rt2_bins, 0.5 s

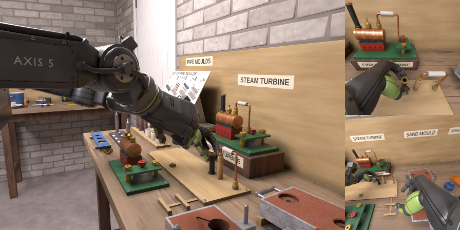R 462 -357 1055, 21 60 -77, 94 -33 0, 21, tips 15 22 125, 15 72 126, 6 43 74, -10 40 66, -21 39 60. L 680 -163 919, 17 -59 -79, -96 -28 0, 28, tips 15 -25 125, 23 -69 126, 6 -68 126, -10 -40 66, -21 -39 59. Camera 252 -819 1196, 40 90 -18, 91 -41 -1

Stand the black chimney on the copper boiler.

0 128 128 128 128 128 128 198 128 128 128 128 128 128 128 128 128 128 128 128 128 128 128 128 128 126 128 128 128 213 128 123 128 128 134 128 128 133 128 128 128 128 128 128 128
